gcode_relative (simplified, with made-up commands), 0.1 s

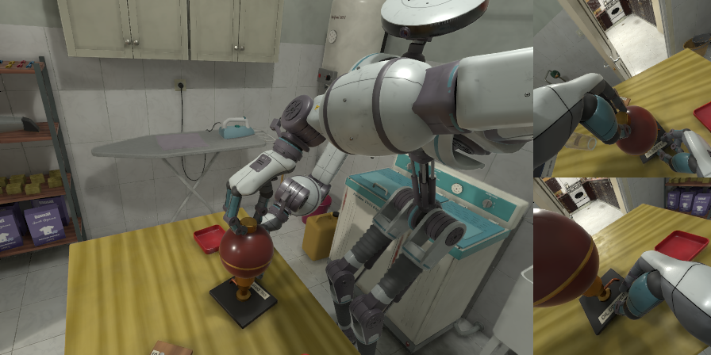R 579 132 35, 19 74 -65, 86 -45 -26, 12, tips 22 35 154, 23 80 155, 9 54 93. L 615 183 247, -1 -2 -100, -95 -30 1, 27, tips 21 -33 153, 30 -80 155, 5 -80 154. Camera 778 709 639, -31 -83 -45, -95 31 9

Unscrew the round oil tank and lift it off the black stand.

T1 G91 G1 X0.0 Y0.0 Z0.0 A0.0 B0.0 C0.0 S27.2
T1 M100 (index) 0.0 1.2 -0.2
T2 G91 G1 X0.5 Y0.6 Z0.1 A0.2 B-0.2 C11.0 S11.9
